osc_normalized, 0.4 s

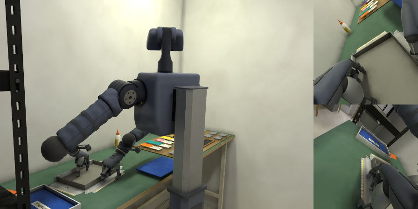R 241 170 10, 0 11 -99, 1 99 11, 39, tips 15 9 116, 16 84 117, 6 43 74, -10 40 66, -21 39 60. L 412 230 18, 1 0 -100, -51 86 -1, 47, tips 15 -3 125, 15 -87 126, 6 -44 72, -10 -40 64, -21 -39 58. Base. Camera -765 835 583, 71 -69 -15, -69 -72 3

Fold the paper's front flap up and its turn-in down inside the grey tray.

[0.034, 0.012, -0.003, 0.000, 0.000, 0.000, 0.18, 0.000, 0.000, 0.000, 0.000, 0.000, 0.000, 0.000, 0.000, 0.000, 0.000, 0.000, 0.000, 0.000, 0.000, 0.000, 0.000, 0.000, 0.000, 0.000, 0.000, 0.000, 0.12, -0.001, 0.047, -0.003, -0.005, -0.052, 0.000, 0.000, -0.001, -0.029, 0.001, 0.001, -0.029, 0.002, -0.004, -0.017, 0.000, 0.000, 0.000]
